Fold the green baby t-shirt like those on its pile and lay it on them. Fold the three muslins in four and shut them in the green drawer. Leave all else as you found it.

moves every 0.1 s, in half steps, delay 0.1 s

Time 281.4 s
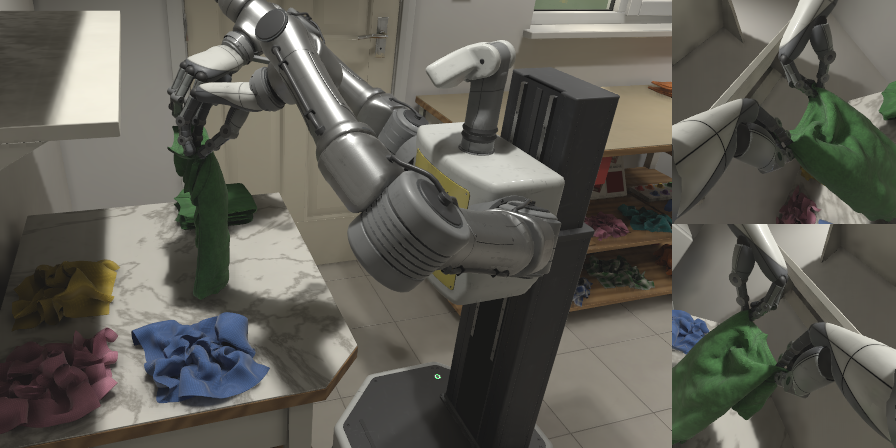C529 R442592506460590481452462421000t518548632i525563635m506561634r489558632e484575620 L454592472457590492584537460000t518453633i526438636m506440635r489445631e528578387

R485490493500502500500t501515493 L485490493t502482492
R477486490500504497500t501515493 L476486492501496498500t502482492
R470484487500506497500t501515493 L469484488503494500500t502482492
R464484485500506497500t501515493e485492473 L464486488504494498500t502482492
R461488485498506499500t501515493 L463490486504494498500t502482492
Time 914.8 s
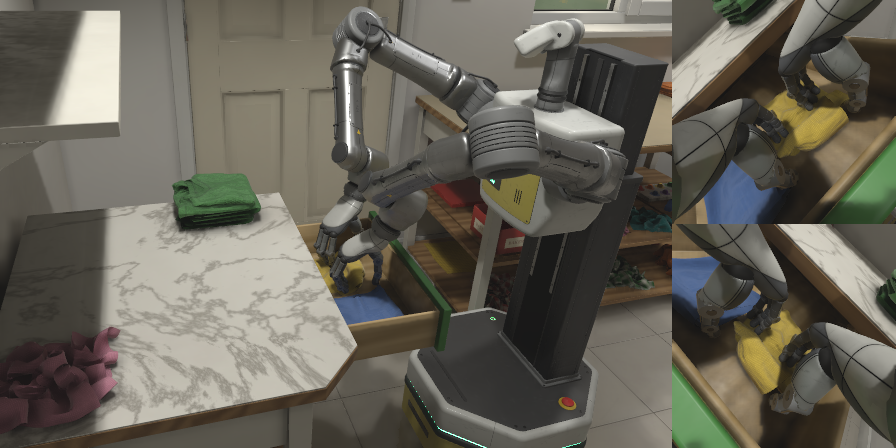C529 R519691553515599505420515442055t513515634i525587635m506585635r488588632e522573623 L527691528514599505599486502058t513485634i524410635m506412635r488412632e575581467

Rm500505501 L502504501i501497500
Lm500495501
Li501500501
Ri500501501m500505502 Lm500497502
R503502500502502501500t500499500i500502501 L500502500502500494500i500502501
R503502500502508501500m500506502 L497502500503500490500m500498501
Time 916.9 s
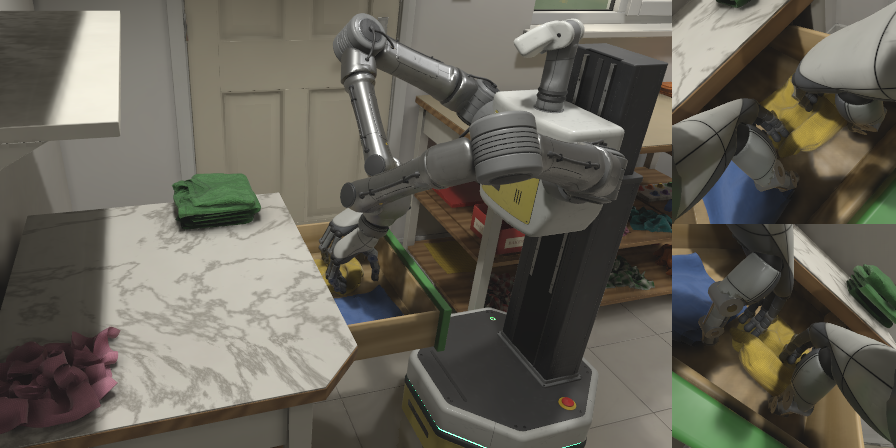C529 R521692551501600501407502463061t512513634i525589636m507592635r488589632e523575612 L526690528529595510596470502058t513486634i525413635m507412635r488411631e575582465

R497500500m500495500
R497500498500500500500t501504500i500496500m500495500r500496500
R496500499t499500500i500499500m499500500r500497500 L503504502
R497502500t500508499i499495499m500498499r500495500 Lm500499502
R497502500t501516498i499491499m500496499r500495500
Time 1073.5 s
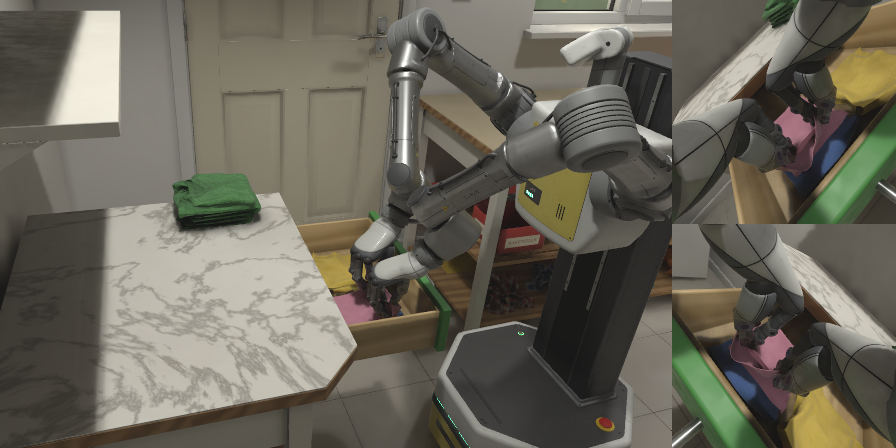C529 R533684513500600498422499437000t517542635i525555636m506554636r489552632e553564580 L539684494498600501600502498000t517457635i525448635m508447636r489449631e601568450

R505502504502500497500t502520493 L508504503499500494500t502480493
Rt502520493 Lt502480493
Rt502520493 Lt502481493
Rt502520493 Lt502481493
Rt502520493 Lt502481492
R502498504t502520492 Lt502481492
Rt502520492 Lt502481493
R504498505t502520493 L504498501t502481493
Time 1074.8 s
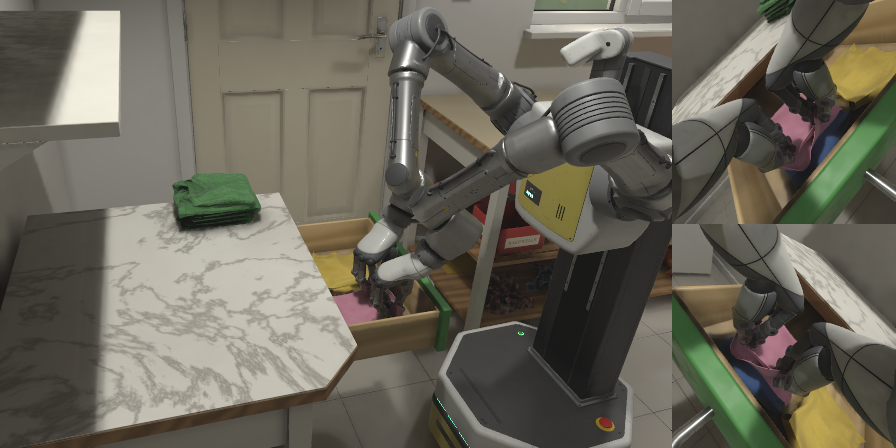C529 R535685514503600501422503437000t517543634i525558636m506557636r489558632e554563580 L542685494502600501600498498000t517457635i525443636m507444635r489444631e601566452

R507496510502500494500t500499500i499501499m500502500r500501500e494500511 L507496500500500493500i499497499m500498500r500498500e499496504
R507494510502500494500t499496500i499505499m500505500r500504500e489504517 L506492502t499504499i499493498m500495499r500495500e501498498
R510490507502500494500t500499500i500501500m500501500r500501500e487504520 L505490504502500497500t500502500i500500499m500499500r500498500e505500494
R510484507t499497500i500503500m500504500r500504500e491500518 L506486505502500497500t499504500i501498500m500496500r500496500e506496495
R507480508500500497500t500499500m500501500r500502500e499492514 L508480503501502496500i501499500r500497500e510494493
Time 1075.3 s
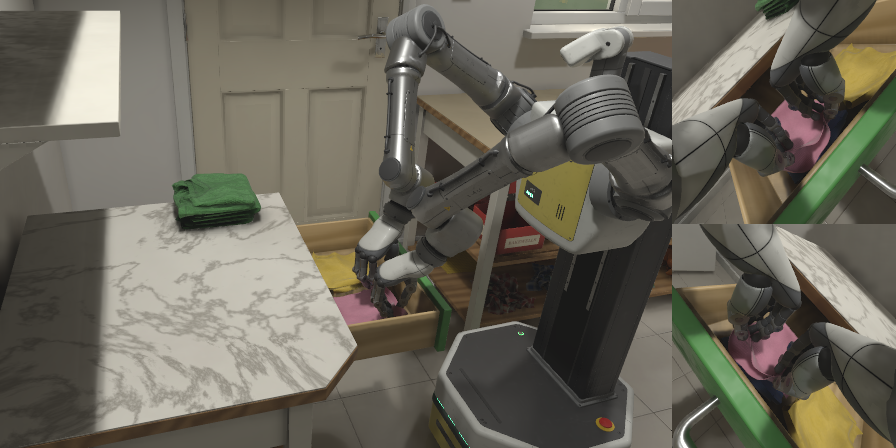C529 R537683516507600503422507438004t517540635i525561635m506561635r489561632e553563583 L543684495506600502600494498004t517459634i524438635m506440635r489440631e602565452

R505476506t499495500i500504500m500505500r500505500e503488512 L509474502t499506500i500495500m500494500r500493500e517496485
R504470505t500499500i500501501m500501500r500501500 L506470502t500502500i500499500m500498500r500498500e521500479
R502462504500502500500t499496500i500503501m500504500r500504500 L504464501500498503500t499504500i500496500m500496500r500496500e526504472
R499458504500502503500t500499500i500501500m500501500r500501500 L502458501499498504500t500502500i500499500m500498500r500499500e527504471
R495450504498502506500t499496500i500504500m500504500r500504500 L498450499498498506500t499505500i500495500m500495500r500495500e529494479
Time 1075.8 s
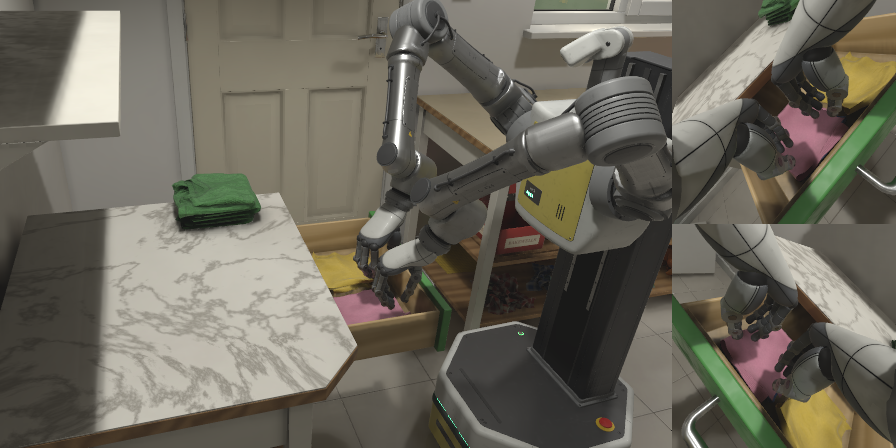C529 R537675517507600502422507438013t516536635i524565636m506566635r489566632e555557588 L544675495506600502600494498015t516465634i525434635m506434635r489433631e609564446

R488444506497504510500t500500499i501500500m500499500r500500499 L494444498497496508500t500502500i500498500m500498500r500498500
R482440507497504510500t500497500i500503500m500503500r500503500 L487438497497496510500t499504500i500495500m500496500r500496500
R478438509496504509500t499495500i500505500m500506500r500506500 L482436497497496510500t500502500i500498500m500499500r500499500
R471440511493504512500t499492500i500508500m500509500r500508500 L478440493497494513500t499505500i500495500m500495500r500495500
R465442513492506514500t500499500i500501500m500500499r500499500 L474442491498494516500t500502500i500499500m500498500r500498500
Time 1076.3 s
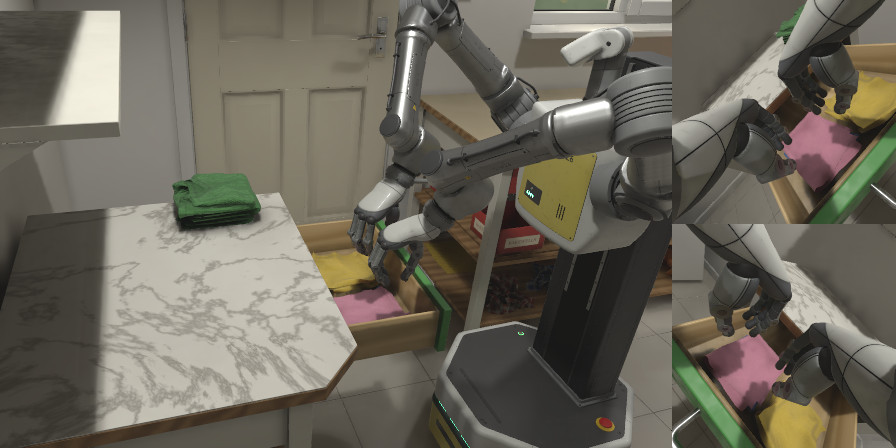C529 R533661518500600499420499440022t515532634i525570636m507570635r489571631e559550593 L541661493499600500600501501023t515469634i525430635m506430635r489430631e616559445

R457440517491506516500t500499500i500501500m500501500r500501500e504484541 L467440490498494519500t499504500i500496500m500495500r500495500
R449440521489506514500t500497500i500503500m500502500r500503500e502488547 L461440488498494519500t500501500i500499500m500499500r500499500
R446446524489506514500e498494546 L457444487498494516500t499503500i500497500m500497500r500497500
R447454523492506514500m500503500e485508552 L460452487499494514500
R458464518494504511500e480514545 L467464490499496512500
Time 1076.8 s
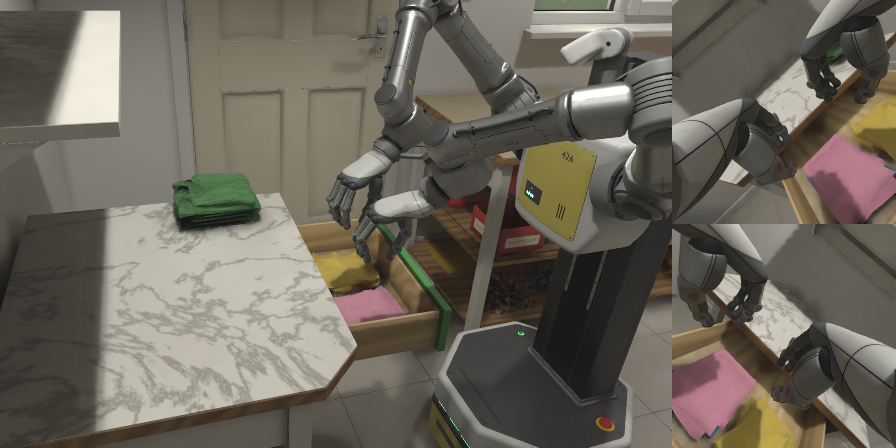C529 R518646523486598490418483446032t515526634i525575636m507575635r489576631e560546608 L529646489483598499598517507032t515473634i525425635m506425635r489424631e621555445

R472478514 L479476494500498507500
R487488507498502503500 L490486497499500504500
L498494499500500503500
hold
R502498501
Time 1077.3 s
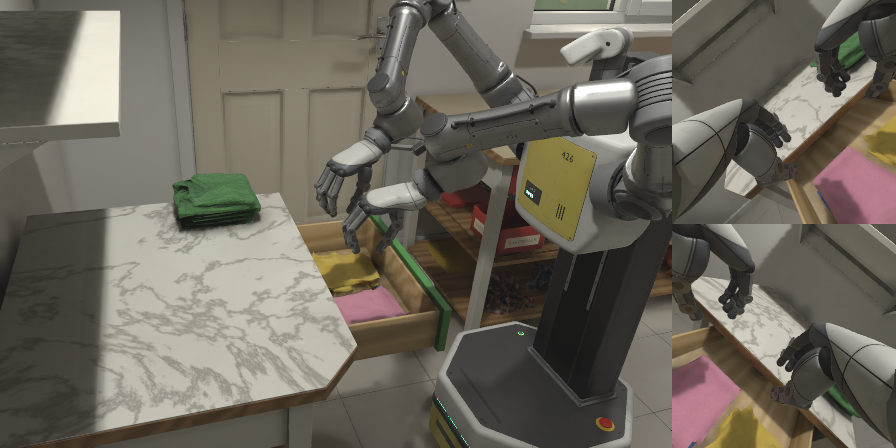C529 R514643524483598489417479447033t515526634i525575636m507575635r489576631e559546611 L526643488479598498597521508034t515474634i525425635m506424635r489424631e621555445

hold
B494503500
B481510500
B466517501
B457522501
B454523501
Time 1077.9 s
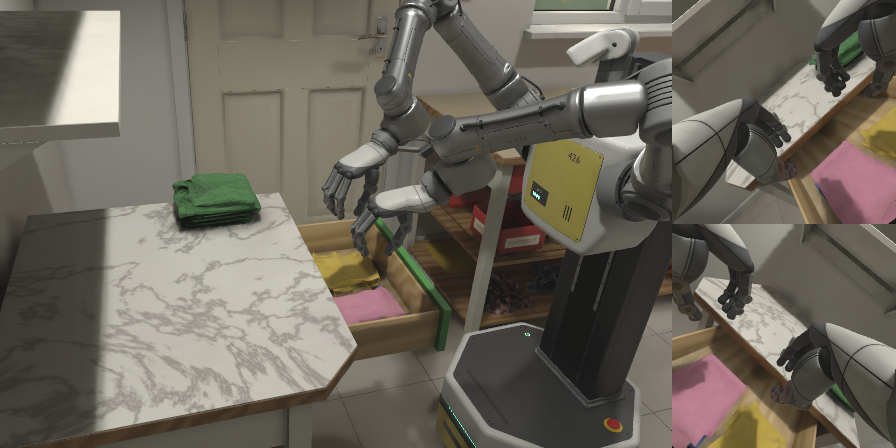C529 R521644523483598489417480448033t515526634i525575636m507575635r489576631e567546611 L533643487480598498598520508034t515474634i525425635m506424635r489424631e629555444

B460521501
B471515501
hold
hold
hold
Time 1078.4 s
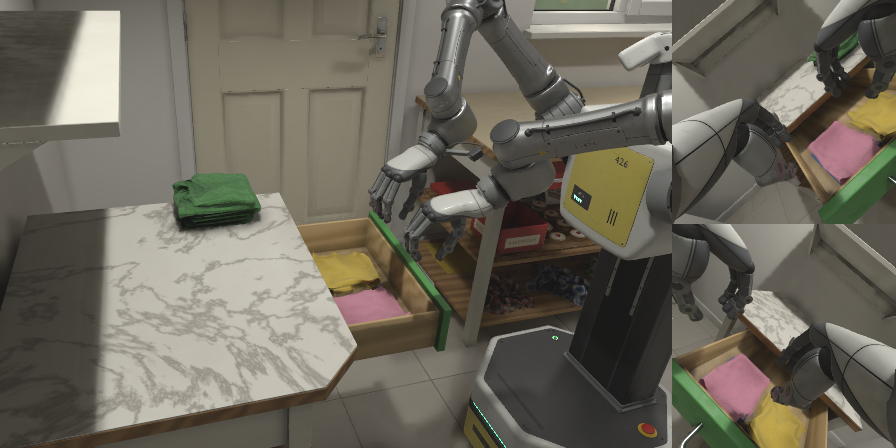C529 R542642519482598489418479447033t515526634i525575636m507575635r489576631e586547607 L554642483479598498597521509034t515474634i525425635m506424635r489424631e648555441

hold
hold
hold
hold
hold
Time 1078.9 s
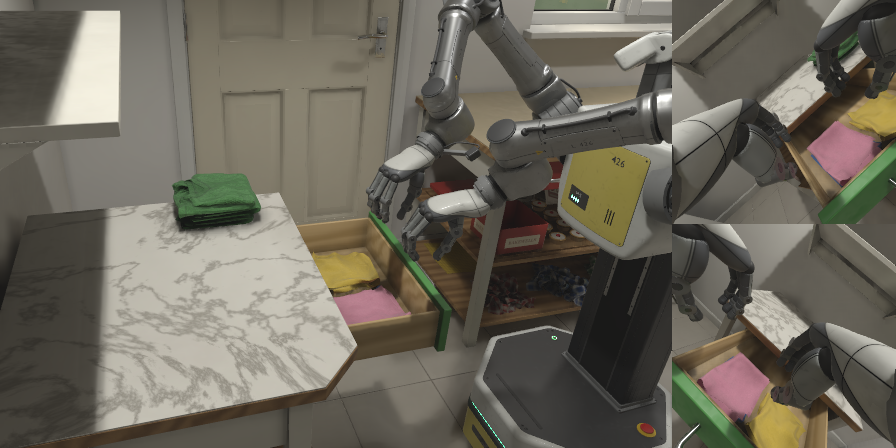C529 R541643520482598489418479447033t515526634i525575636m507575635r489576631e585546607 L553642484479598498597521508034t515474634i525425635m506424635r489424631e648555441

hold
hold
hold
R508500506499502502500
R513504510498504503500
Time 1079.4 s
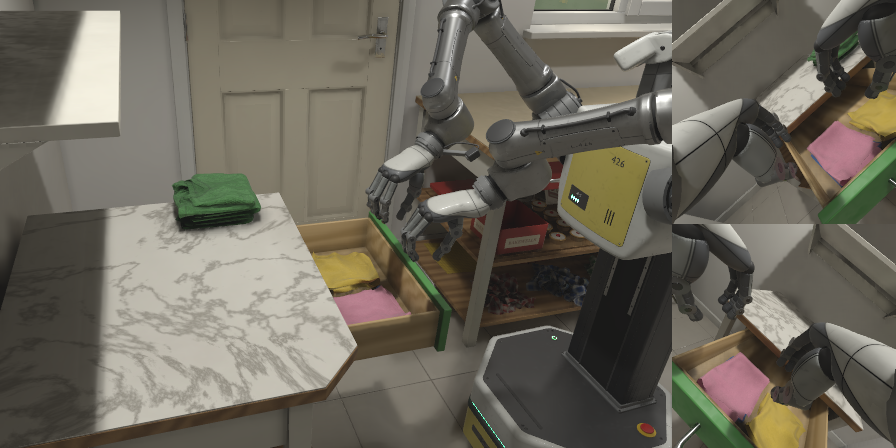C529 R541643520483598489418479447033t515526634i525575636m507575635r489576631e585546607 L553643484479598498597521508034t515474634i525425635m506424635r489424631e648555441

R524510518496508509500
R536514525495510514500
R545518530492512517500
R550524530492514517500
R552530527492514517500
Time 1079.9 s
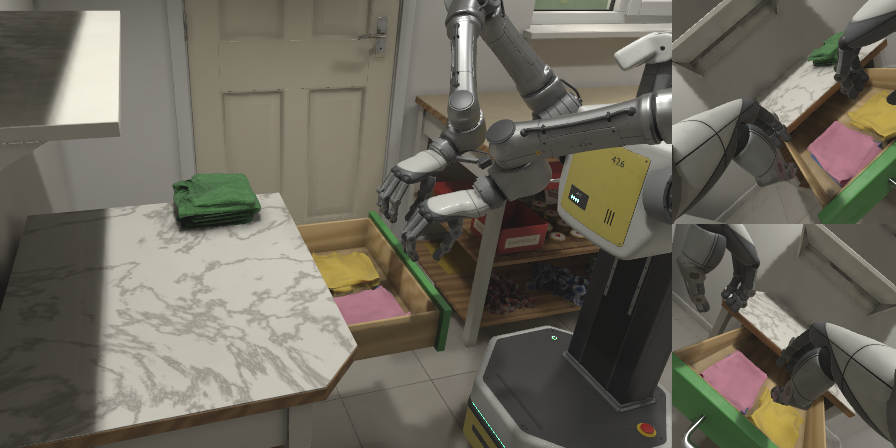C529 R548646525472595485416468456033t515526634i525575636m507575635r489576631e585547606 L553643484479598498597521508034t515474634i525425635m506424635r489424631e648555441

R553532526492512517500e489518449
R556536525491508518500e487522437
R559540525494506518500e485534428
R559544525494506518500e480546417
R553544520494506518500
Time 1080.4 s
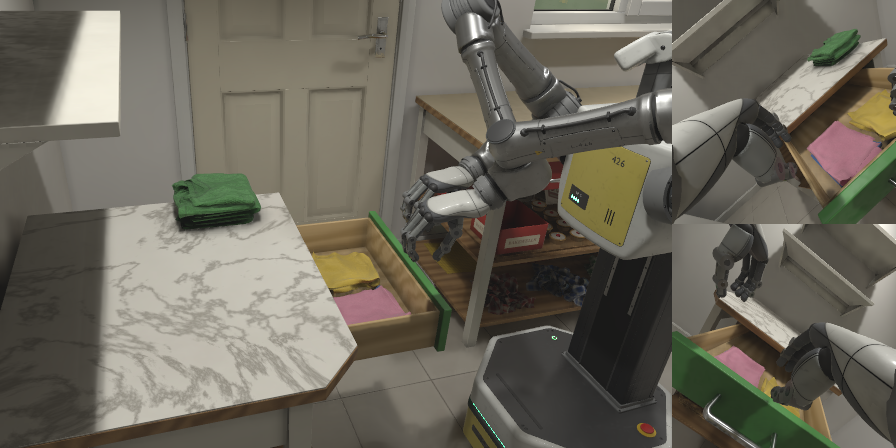C529 R560654531458589482419454465033t515526634i525575636m507576635r489576631e583551595 L553643484479598498597521508034t515474634i525425635m506424635r489424631e648555441

R541544516494506518500
R529546512495506516500
R517544508495504514500e498564413
R508542503496504512500e517552412
R504540501496504512500e522548416
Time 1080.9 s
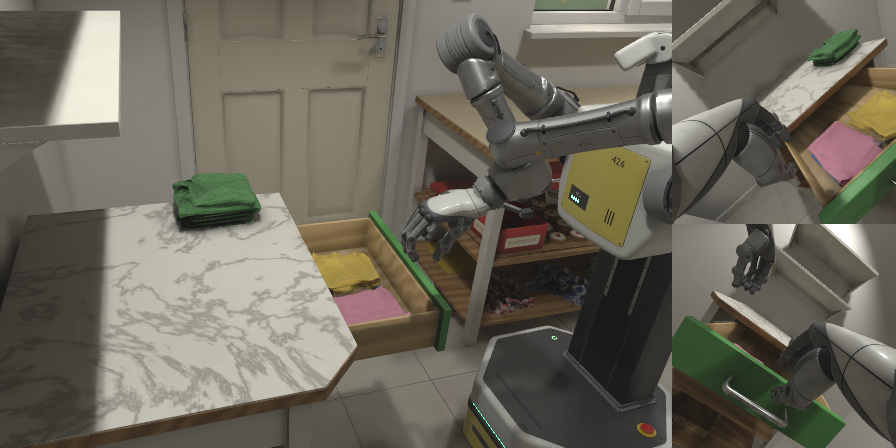C529 R569665534445580479425441472033t515526634i525575636m507576635r489576631e579566572 L553643484479598498597521508034t515474634i525425635m506424635r489424631e648555441

R503540502496504512500e521552423
R502538504496502512500e512558439
R502538504497502513500e500564454
R500534503497502510500
R502528501497502508500
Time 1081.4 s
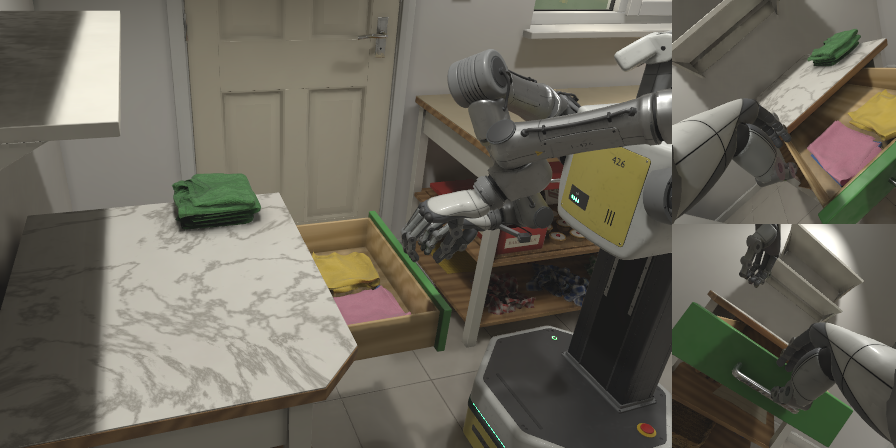C529 R569676534435572477432431476033t515526634i525575636m507576635r489576631e583584553 L553643484479598498597521508034t515474634i525425635m506424635r489424631e648555441

R503520502498502506500
R503512502499502504500
hold
hold
R502500501
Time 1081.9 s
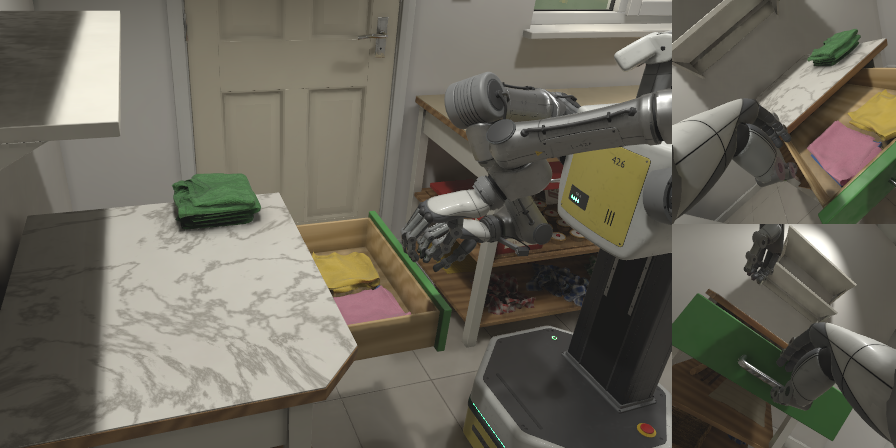C529 R569680534432570477434428478033t515526634i525575636m507576635r489576631e583589550 L553643484479598498597521508034t515474634i525425635m506424635r489424631e648555441

hold
hold
R500498503
hold
R499498504
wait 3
R500500500
R497502500
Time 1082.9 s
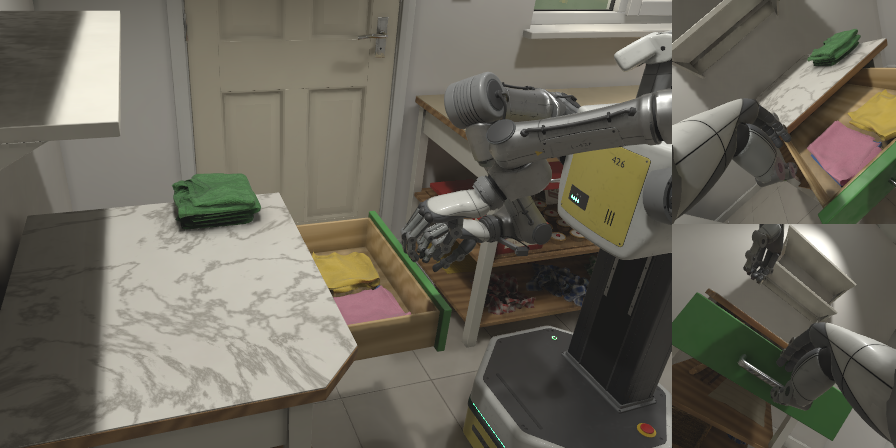C529 R569680535432570477434428478033t515526634i525575636m507576635r489576631e583589551 L553643484479598498597521508034t515474634i525425635m506424635r489424631e648555441

R496504499
R496506499
R496508499
R493508500
R493506500
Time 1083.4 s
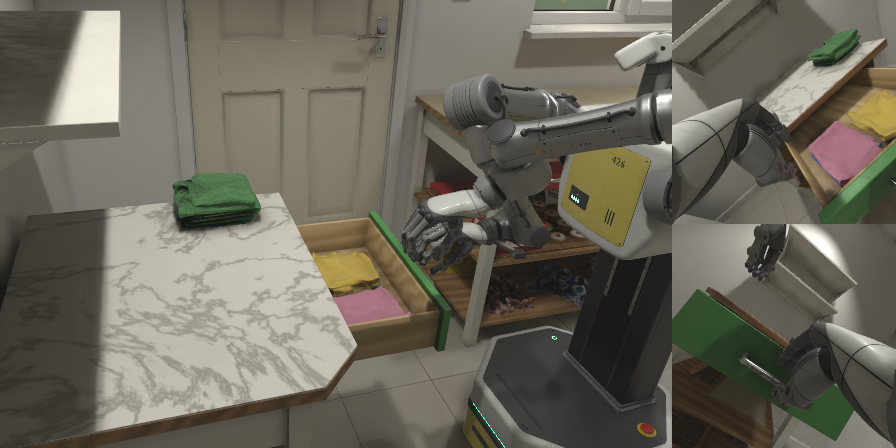C529 R567682534432570477434428478033t515526634i525575636m507576635r489576631e582590550 L553643484479598498597521508034t515474634i525425635m506424635r489424631e648555441

R494506498499500502500
R494506498
R493508500
R493508500
R493506500
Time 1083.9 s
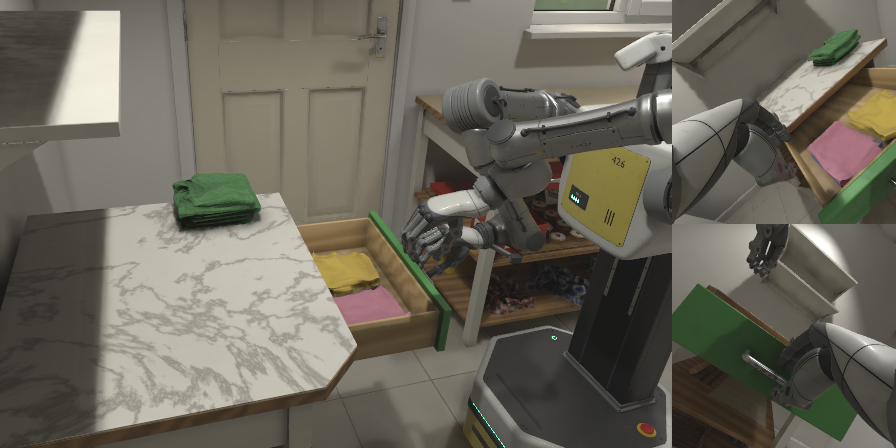C529 R565684533432569477434428478033t515526634i525575636m507576635r489576631e582592550 L553643484479598498597521508034t515474634i525425635m506424635r489424631e648555441

R494506498
R494506498
R494508498
R494506501
R494506501
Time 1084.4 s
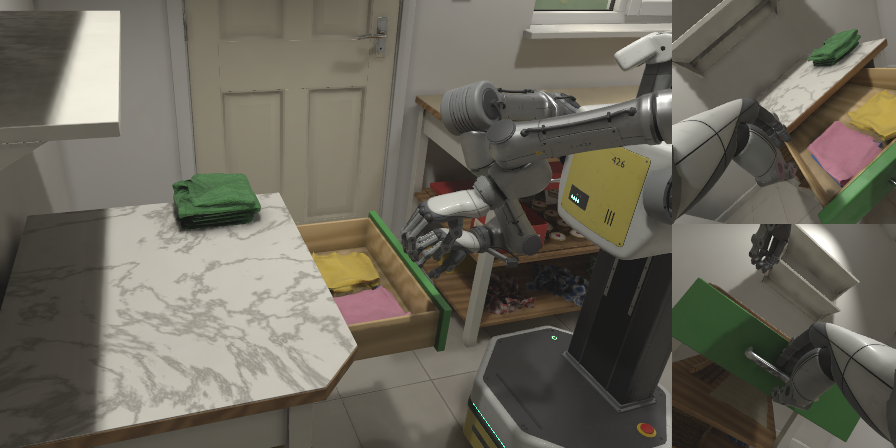C529 R563686532432569477434428478033t515526634i525575636m507576635r489576631e581593550 L553643484479598498597521508034t515474634i525425635m506424635r489424631e648555441

hold
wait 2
R502498501t500503500i500497500m500498500r500498500
R502500501t501506500i500494500m500495500r500495500
Ri500494500
R499500502t501505500i500494500m500495500r500495500
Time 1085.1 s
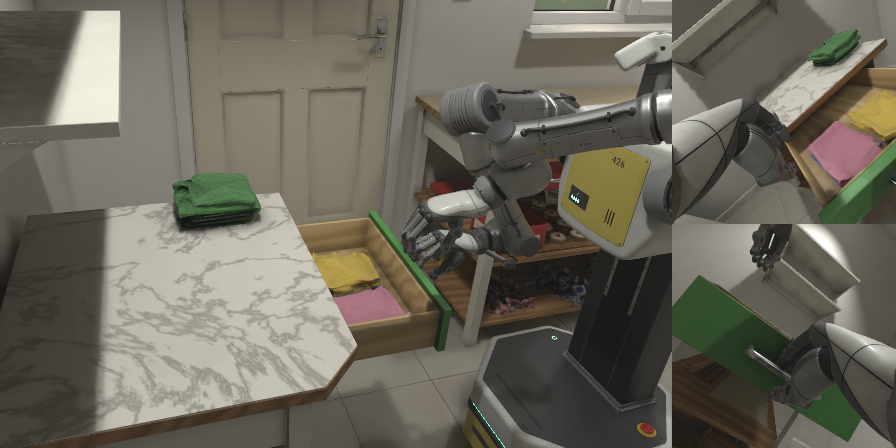C529 R562687532432569477434428478026t515530634i525571636m507572635r489573631e581594550 L553643484479598498597521508034t515474634i525425635m506424635r489424631e648555441

R499500502t501504500i500495500m500495500r500495500
R497500500i500495500m500495500r500495500
Rt501504500i500494500m500495500r500495500
R499498502t501504500i500493500m500495500r500495500
Rt501504500i500493499m500495500r500495500
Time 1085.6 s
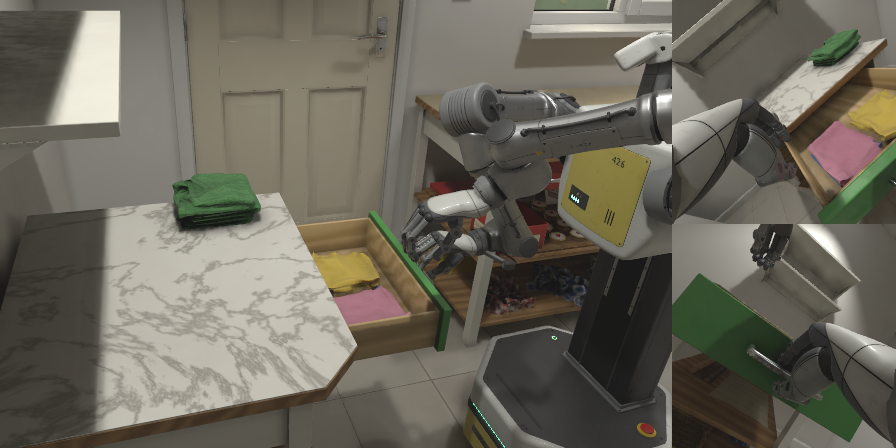C529 R562687532432569477434428478014t516535634i525564636m507566635r489566631e581594551 L553643484479598498597521508034t515474634i525425635m506424635r489424631e648555441

Rt501504500i500493499m500495500r500495500
Rt501504500m500495500r500495500
Rt501504500i499500500m500495500r500495500
Rt501504500i499500500m500495500r500495500
Rt500501500i499499500m500499500
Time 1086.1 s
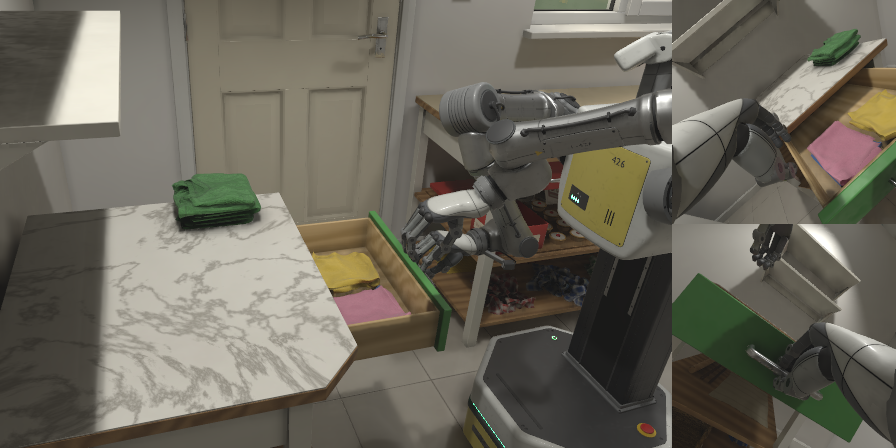C529 R562687532432569477434428478000t517541634i525558636m507557636r489558632e581594551 L553643484479598498597521508034t515474634i525425635m506424635r489424631e648555441

Rt501511496i499491497m500498498r500498499
Rt502522490i497485493m500495496r500495498
R502498501t503530485i496481491m499493496r500494497
Rt503528486
Rt502527487
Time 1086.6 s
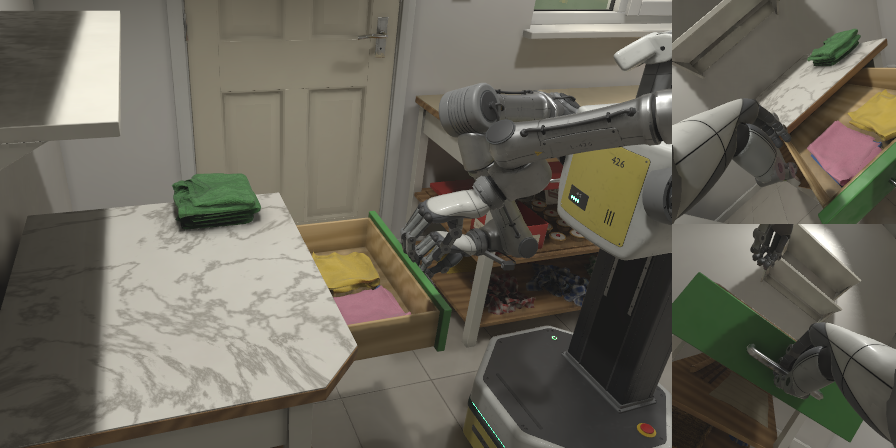C529 R561688532432569477434428478000t518545633i524555635m506553633r488555631e581594551 L553643484479598498597521508034t515474634i525425635m506424635r489424631e648555441

Rt502526487
Rt502526487
Rt502527487
Rt503527487m500496498
R500494500t503527487
R494494498t503527487
R486494495t503527487
R476494492t503528487i495485493
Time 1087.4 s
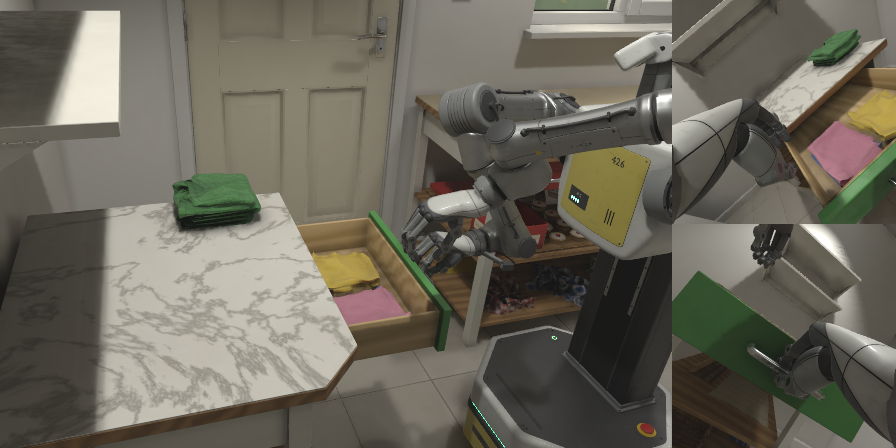C529 R561688531432569477434428478000t518545633i526553634m506551633r489553630e581594551 L553643484479598498597521508034t515474634i525425635m506424635r489424631e648555441

R467492490t503528486
R464490490t503528486m500497498
R466492489t503529486i498485492
R464494488t503529486
R463494489t503529486
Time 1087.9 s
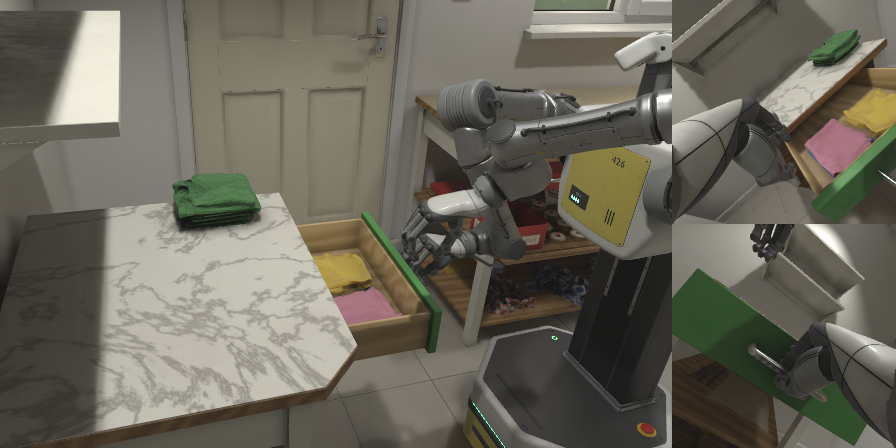C529 R554688529432569477435428478000t518544633i522553634m506551632r489551629e580593552 L553643484479598498597521508034t515474634i525425635m506424635r489424631e648555441

R463494489t503529486
R464494488t503529487i499484493
R464494488t504521491i500489495m500499500r500501501
R463494489t502512495i500494498m500501501r500502501
R464494490t501503499i499500500m501504502r500503502
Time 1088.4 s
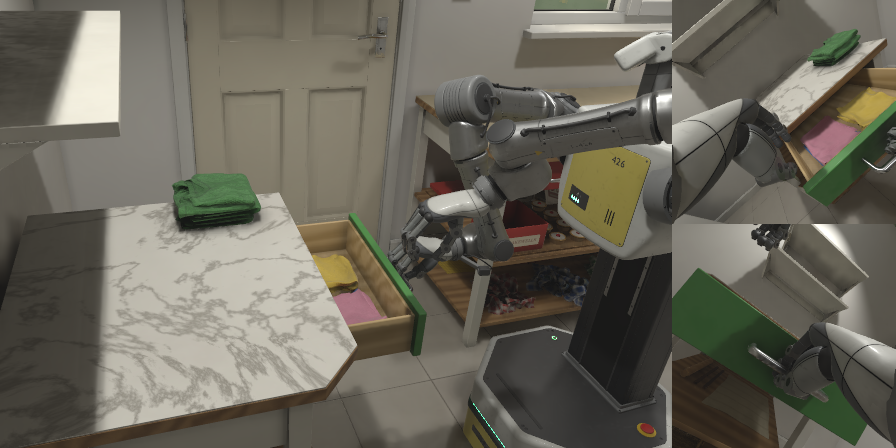C529 R546688526432569477435428478000t518544633i524553634m506551633r489552630e578591555 L553643484479598498597521508034t515474634i525425635m506424635r489424631e648555441

R464496490t500500499i501502501m501504502
R464496490
R464496488500500500500t503514495i499495498m500502501r500499499
R464498488t505526490i497488494m500500499r500497499
R464498488t506531486i497485492m500498498r500496498
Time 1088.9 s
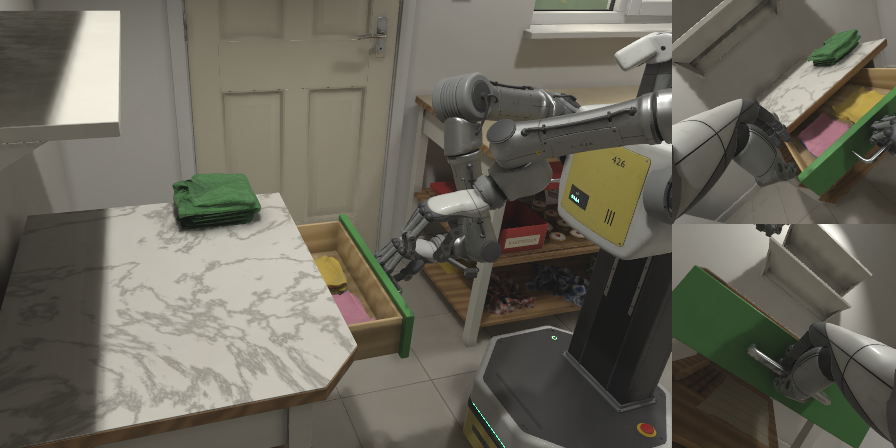C529 R538688524431569477435427478000t517541633i524552634m506550632r489553631e577590557 L553643484479598498597521508034t515474634i525425635m506424635r489424631e648555441

R463496489m500498499r500498499
R463494489t506529487r500498499
R463494489t503530487i501485493
R464494488t503530487
R464494488499502502500t503530487
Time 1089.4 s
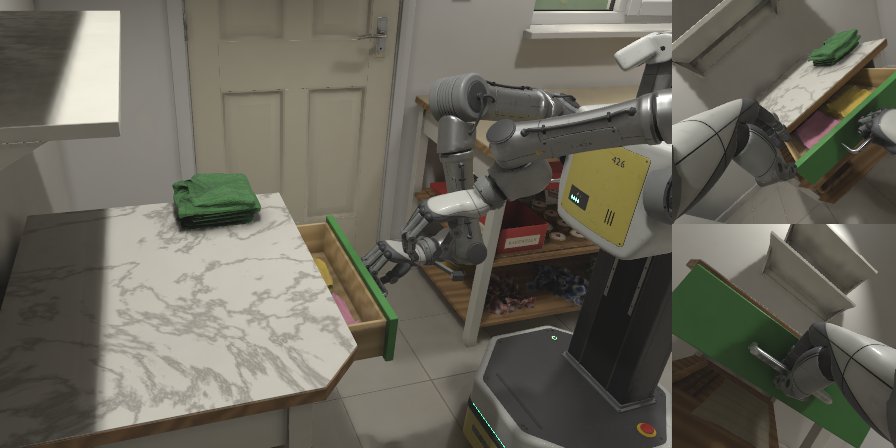C529 R530689521431569477435427477000t517543633i521553634m506549631r489550629e576591558 L553643484479598498597521508034t515474634i525425635m506424635r489424631e648555441

R464492488t503529486
R464492488t503529486
R464492488t503529486
R464494488t503529486
R464494488t503529486
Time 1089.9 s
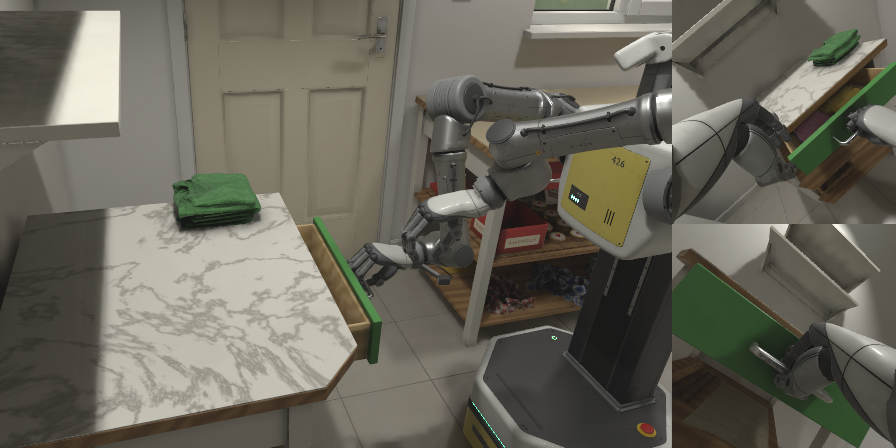C529 R521689518430568477436427478000t518544633i523553634m506549631r489549629e574592560 L553643484479598498597521508034t515474634i525425635m506424635r489424631e648555441

R464494488t503529486
R464494488t503529486
R466494489t503529486
R470494490t503529487
R474494491t503529487
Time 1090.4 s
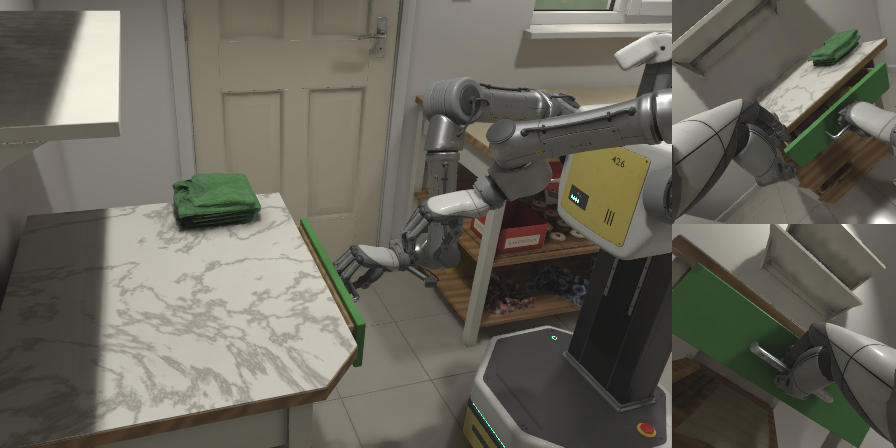C529 R514689516430568477436427478000t518544633i523553634m506549631r489549629e573594561 L553643484479598498597521508034t515474634i525425635m506424635r489424631e648555441

R480494493499500502500t503529486
Rt503529486
R497494500t503529486
Rt503529486
R499494502t503529486i497484492
Rt503528486
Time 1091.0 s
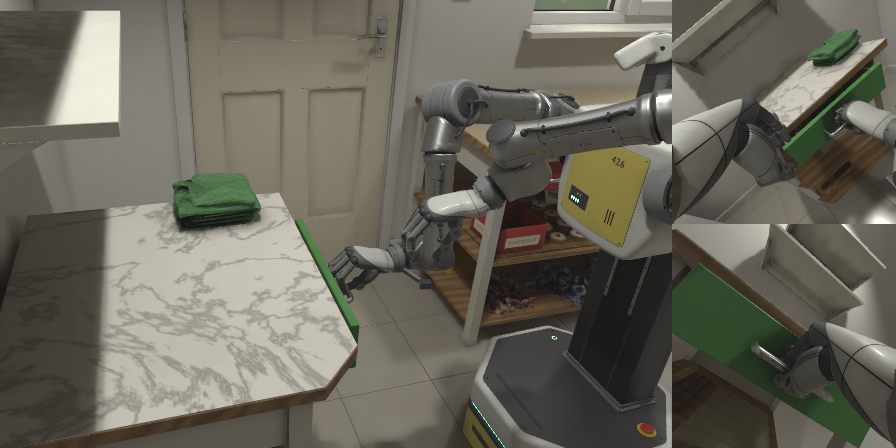C529 R512690515429567477436426479000t518545633i523554635m506549631r489549629e573595561 L553643484479598498597521508034t515474634i525425635m506424635r489424631e648555441

Rt503528486
Rt503528486i494486493
R497492500t503528487
R496492499t503528487e491504511
R491492498t503528487e485508519
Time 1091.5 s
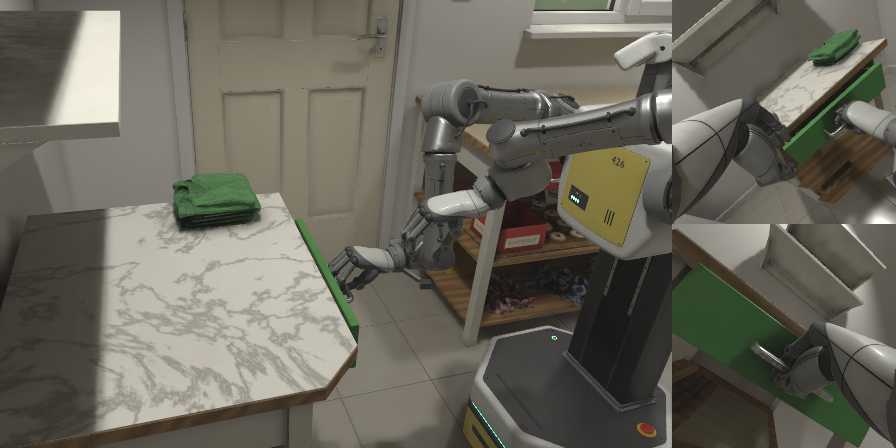C529 R512690515429567477436426478000t518546633i527552634m506549632r489549629e573595561 L553643484479598498597521508034t515474634i525425635m506424635r489424631e648555441

R488492496t503528486m500498499e485510519
R484492495499500502500t503528486e488510516
R484492495t503528486e491508511
R484492495t503528486
R484492495t503528486
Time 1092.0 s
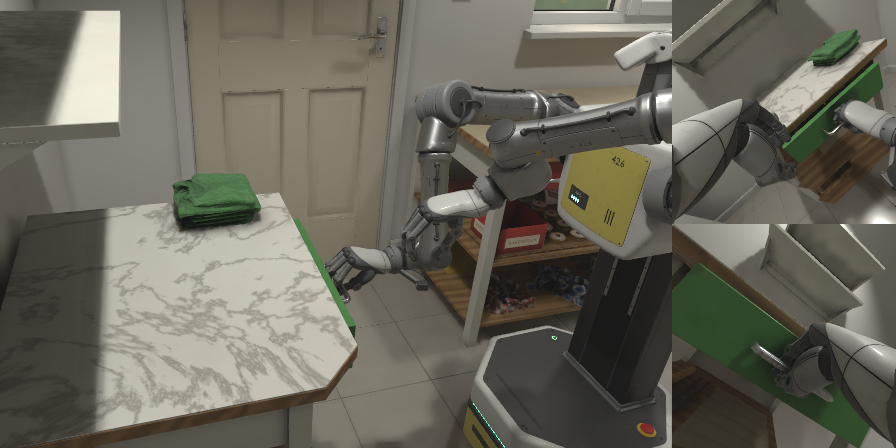C529 R510690515429566477437425479000t518546633i527552634m506549631r489549629e570597564 L553643484479598498597521508034t515474634i525425635m506424635r489424631e648555441

R484492495t503528486
R484492495499500502500t503528486
R484492495t503528486
R484492495499500502500t503528486
R482492494t503528486
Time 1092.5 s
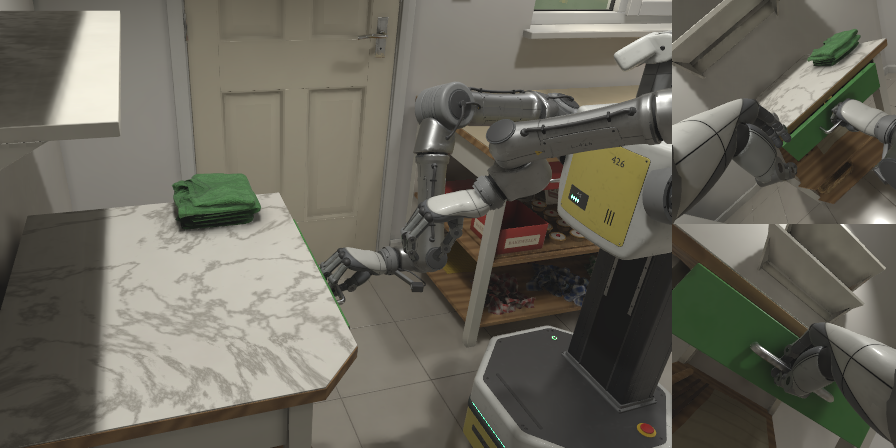C529 R507690514428565477438424479000t518546633i527552634m506548631r489549629e570598564 L553643484479598498597521508034t515474634i525425635m506424635r489424631e648555441

R482492494499500502500t503528486
R484492495t503528486
R484490495t503528486
R484490495t503528486
R482492494t503528487
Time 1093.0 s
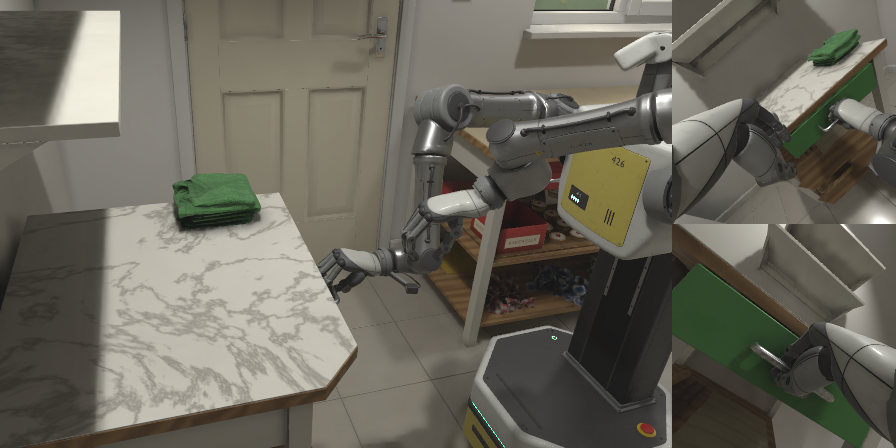C529 R504690513427565477439424480000t518546633i527552634m506548631r489549629e570599565 L553643484479598498597521508034t515474634i525425635m506424635r489424631e648555441

R484492495t503528487
R484492495t503528486
R485492493t503528486
R485492493t503528486
R486492495t503528486
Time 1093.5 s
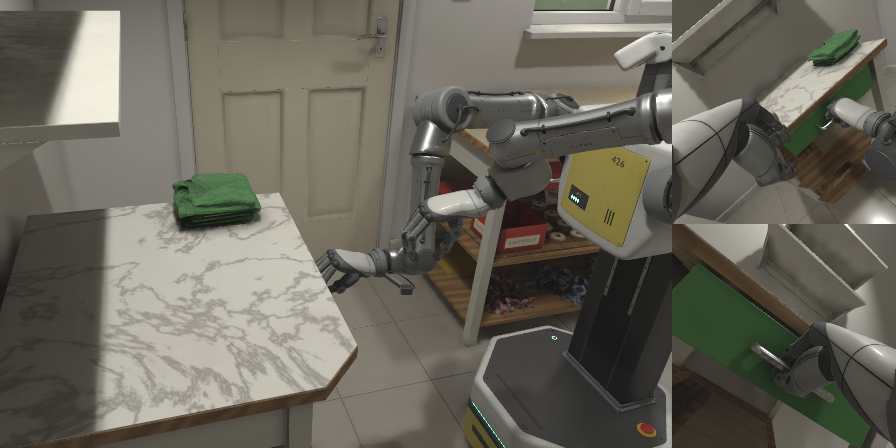C529 R501690512427564477439424480000t518546633i527552634m506548631r489549629e569600565 L553643484479598498597521508034t515474634i525425635m506424635r489424631e648555441

R486492495t503528486
R486492495t503528486
R486492495t503528486
R488490496t503528486
R488490496t503528486
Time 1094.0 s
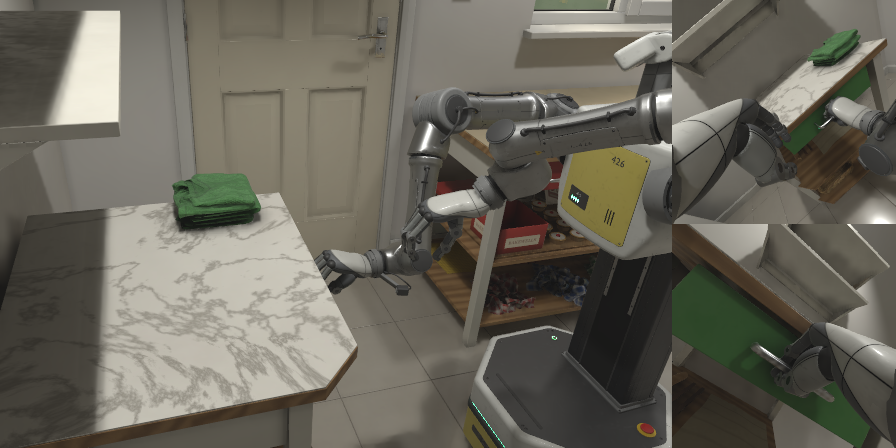C529 R498690511427565477439424480000t518546633i527552634m506548631r489549629e569601565 L553643484479598498597521508034t515474634i525425635m506424635r489424631e648555441

Rt503528486
R491492496t503528486
Rt503528486
R490492497t503528486m500499500
Rt503528486
R502498501500500500500t503528486
Rt503528486
Rt503528487i493486494
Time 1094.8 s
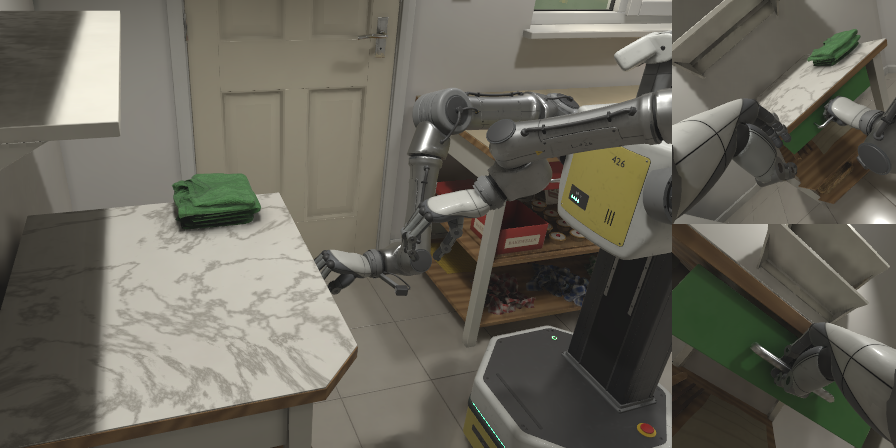C529 R499690511427564477439423480000t518547633i528552634m506549632r489549629e569602565 L553643484479598498597521508034t515474634i525425635m506424635r489424631e648555441

Rt503527487
Rt503527486
Rt503528486i492485493m499496498
Rt503528486
R500494500t502522490i494488494m500499499r500502501
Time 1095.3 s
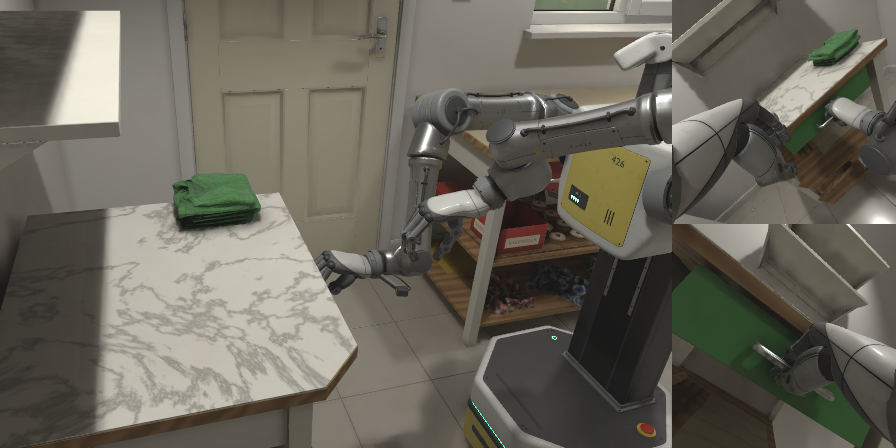C529 R499690511427564477439423479000t518548633i528552635m506549632r489549629e569602565 L553643484479598498597521508034t515474634i525425635m506424635r489424631e648555441

R502492504t501510497i498496498m500503502r500505502
R505490504t499496501i499504500m501509503r500510502
R506488505i498507501m501507503r500506501
R509486504t499492501i499506500m501509502r500507501
R511488506t499496501i499501500m501506502r500502500
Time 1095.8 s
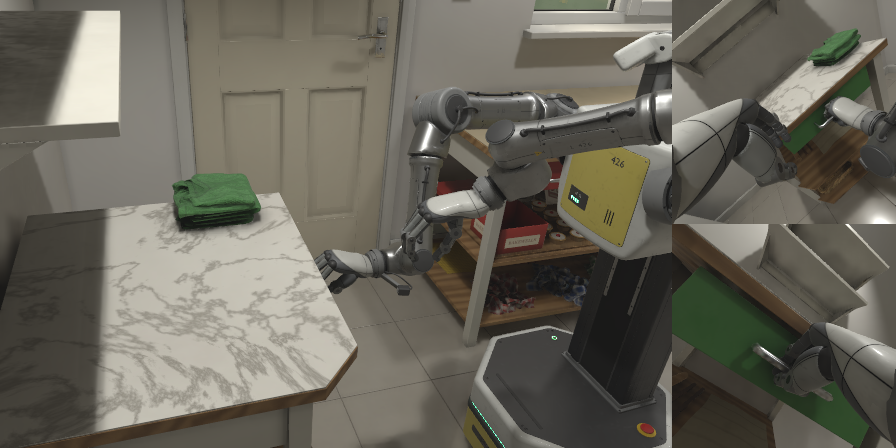C529 R500689511427564477439423480000t517544634i526557636m506554634r489557631e569600565 L553643484479598498597521508034t515474634i525425635m506424635r489424631e648555441

R511490506t499495501i499503500m500507501r500504500
R511492506t500497500i500501500m500502500r500501500
R514488505t500497500i500505500m500504500r500505500
R516484505t500502500i500501500m500499500r500501500
R520482507t500499500i500503500m500503500r500503500
